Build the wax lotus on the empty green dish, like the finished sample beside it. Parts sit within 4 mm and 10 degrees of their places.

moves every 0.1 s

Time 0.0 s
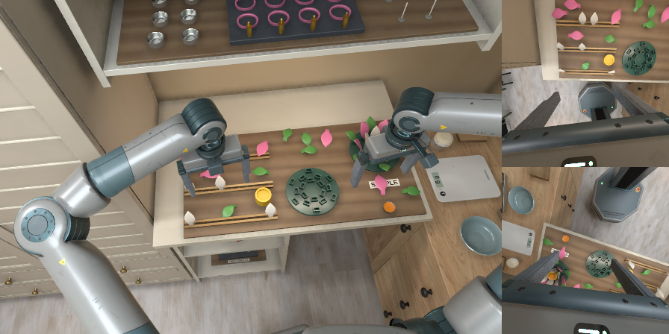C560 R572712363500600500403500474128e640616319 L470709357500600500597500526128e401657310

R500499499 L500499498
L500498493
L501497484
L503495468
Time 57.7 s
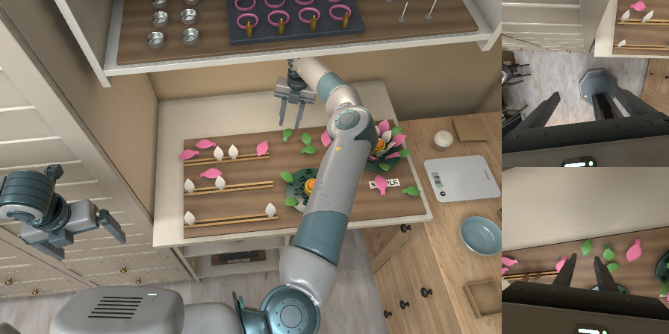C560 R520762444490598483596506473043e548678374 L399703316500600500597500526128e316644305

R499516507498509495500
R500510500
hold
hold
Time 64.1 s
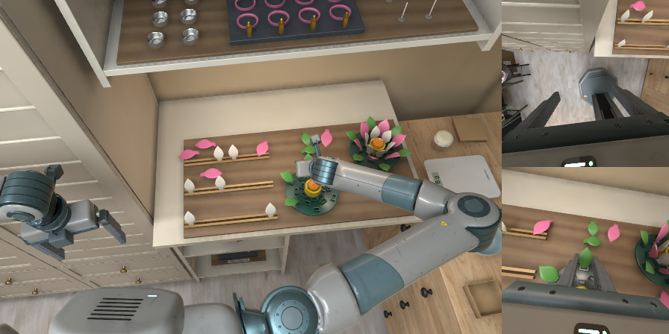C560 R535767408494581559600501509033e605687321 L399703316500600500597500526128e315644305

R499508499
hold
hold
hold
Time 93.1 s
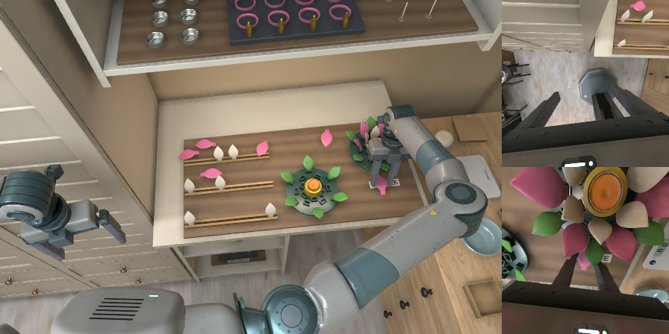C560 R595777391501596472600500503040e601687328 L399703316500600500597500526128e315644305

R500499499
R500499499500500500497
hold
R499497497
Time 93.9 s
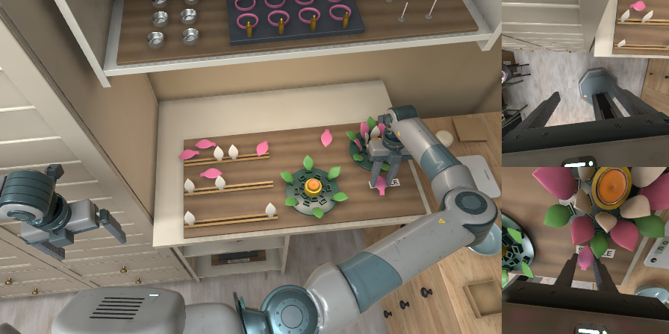C560 R591771389498597477600503506039e604687323 L399703316500600500597500526128e315644305

R449462497520490513500
R437463504526487515500
R431465509530485516500
R427467511534483516500
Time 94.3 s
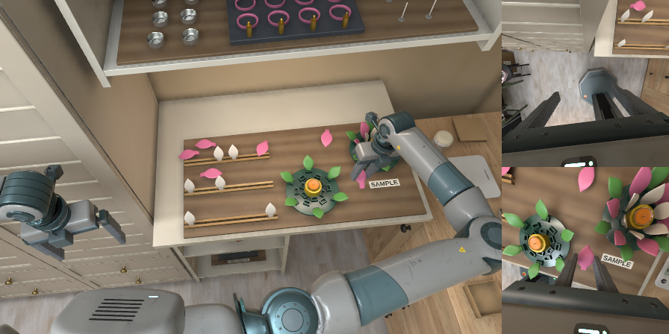C560 R571759391485599506596513524039e610688308 L399703316500600500597500526128e315644305

R425469511536483516500
R424472511537483514500e509512465
R424476511537484512500e505512476
R425486512535486510500
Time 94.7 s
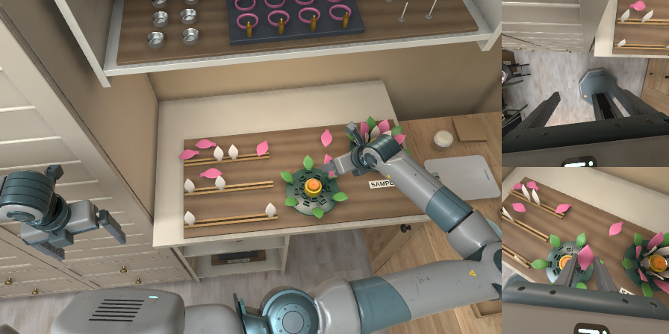C560 R546751396468585542588510547039e613691296 L399703316500600500597500526128e315644305

R429500511531489509500
R441514508525491507500
R461525503517494505500
R480528499509496503500
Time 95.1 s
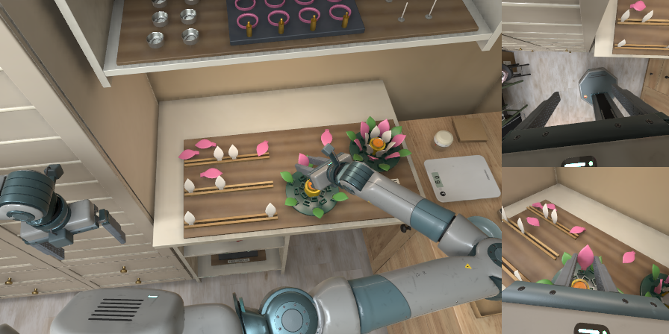C560 R528756400459569560583500556039e613692297 L399703316500600500597500526128e315644305

R493524498
R498516498
hold
hold
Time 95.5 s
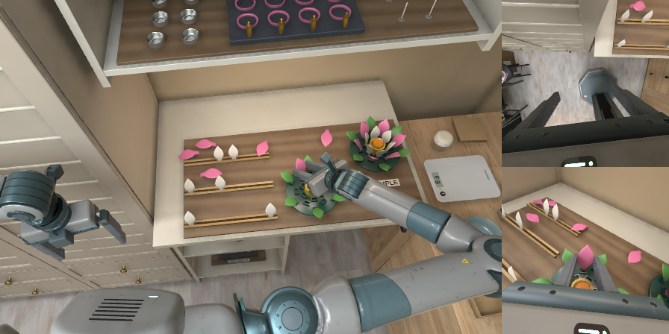C560 R528761399457567560582500558039e612692299 L399703316500600500597500526128e315644305

hold
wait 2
R500499499501500500500
hold
R500501499
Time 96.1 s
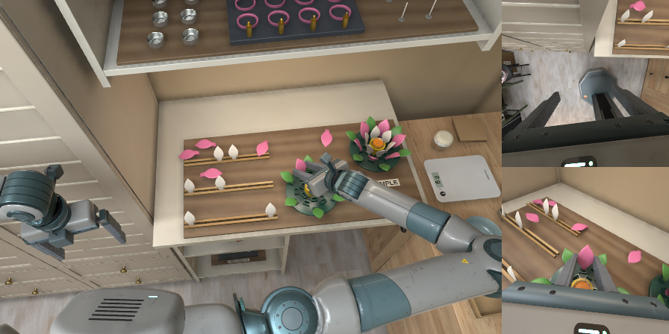C560 R528761399457567561582500558039e612692299 L399703316500600500597500526128e315644305

R499504499501501500500
R499508499
R499510498
R500510498
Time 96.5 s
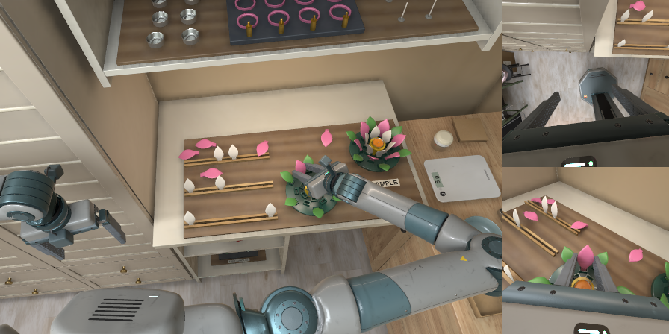C560 R528764399458567562582499557039e612692300 L399703316500600500597500526128e315644305

R500506499
hold
R500500499
hold
hold
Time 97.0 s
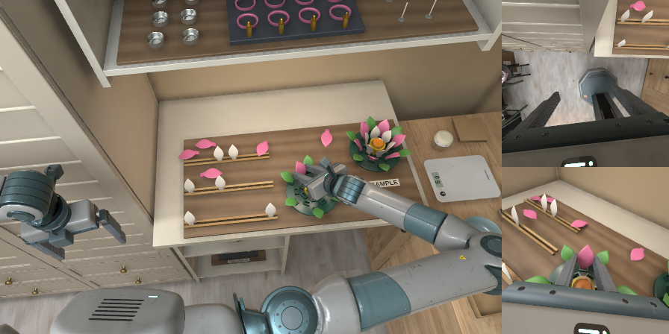C560 R528766399458566562582500557039e612692300 L399703316500600500597500526128e315644305

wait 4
R500499499
hold
hold
R500499499500500500511
hold
hold
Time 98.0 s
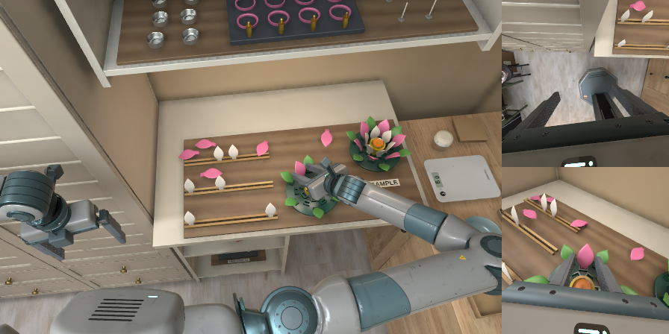C560 R528766399458566562582500557050e612692300 L399703316500600500597500526128e315644305

hold
R500497497
R502494494
R504486492499501500500
R505473489497505500500
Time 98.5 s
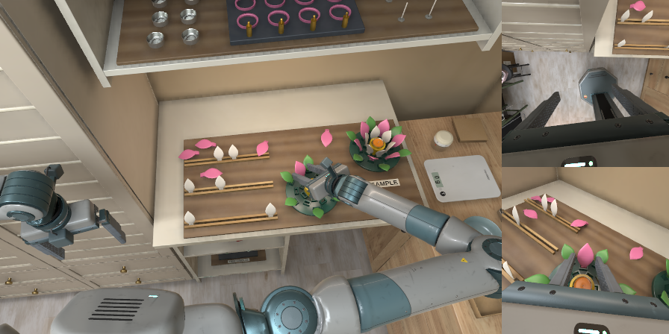C560 R529765398458567561582500557050e613692298 L399703316500600500597500526128e315644305

R497464494493510500500
R483460506489517499500
R468464519486523498500
R458473529486528498500
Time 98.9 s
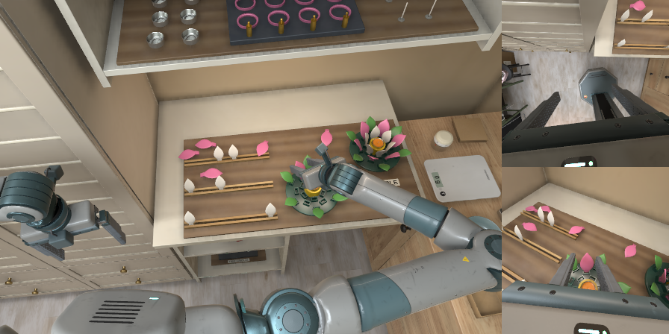C560 R525753399468574560591505542050e611690306 L399703315500600500597500526128e315644305

R454484534487532497500e447476606
R452495535488534497500e433482606
R451505534490536497500e421491602
R452515533493536497500e415497591
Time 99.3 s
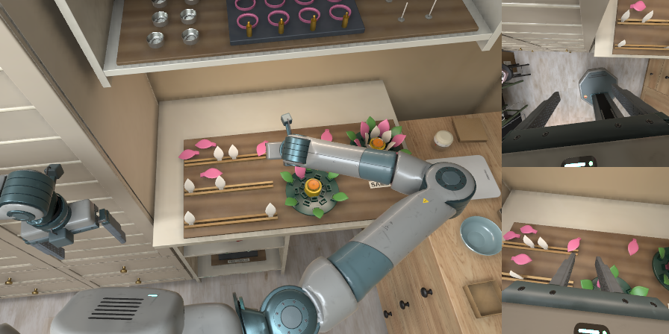C560 R510750412493583555600507503050e592683341 L399703316500600500597500526128e315644305

R456525531495534496500e412503578
R465535526497530496500
R476537521499524496500
R488529514501516498500
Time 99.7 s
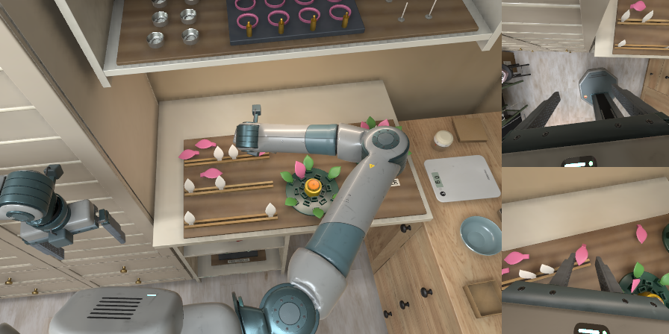C560 R497761423516586548594502467050e566685365 L399703316500600500597500526128e316644305

R496519507501508499500
R501509502
hold
R500500500
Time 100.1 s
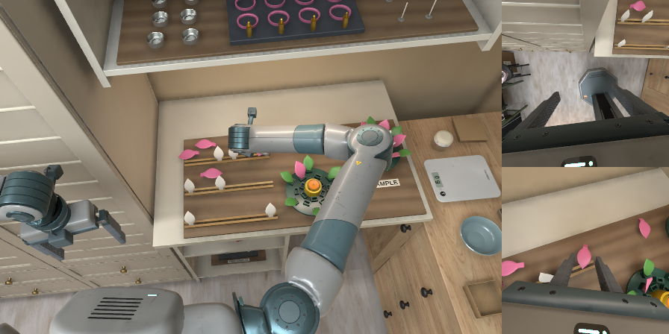C560 R496766425520586548592501460050e562688367 L399703316500600500597500526128e315644305

hold
hold
R500506503
R501514507499500499500
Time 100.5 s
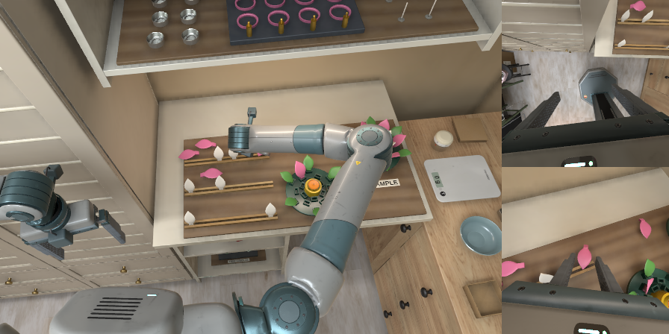C560 R496766425520586548592501460050e561688367 L399703316500600500597500526128e315644305

R503519510
R503519510
R503515508
R502510505
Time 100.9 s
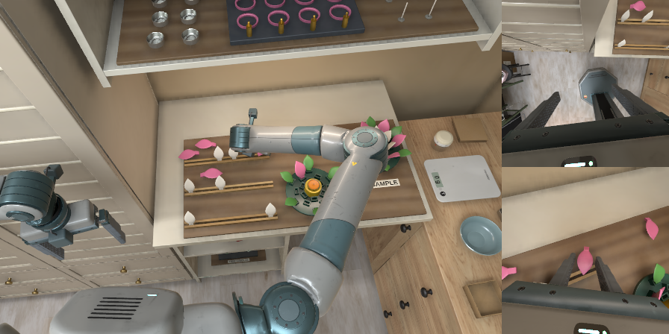C560 R497773429521586547592500460050e560692368 L399703316500600500597500526128e315644305

R501505502
hold
hold
R500499499
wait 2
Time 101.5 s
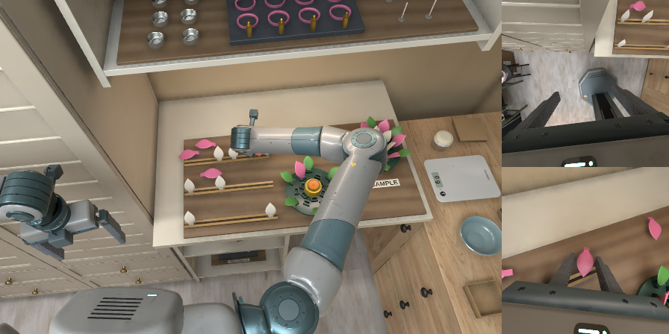C560 R497775430521586547592500460050e560693368 L399703316500600500597500526128e315644305

R500499499500500500497
Re498498501
R500499499500500500497
hold
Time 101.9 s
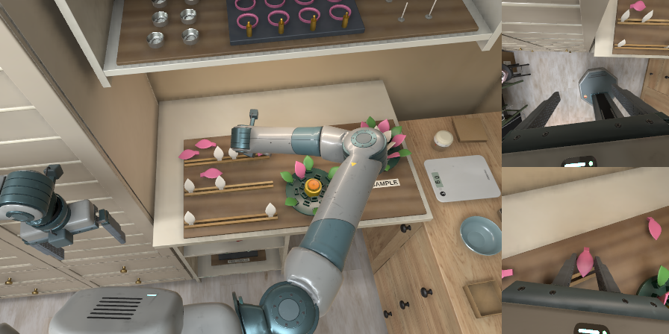C560 R497775430520586547592500460044e560692368 L399703316500600500597500526128e315644305

R500499499501500500497
hold
R500498499500500500497
hold
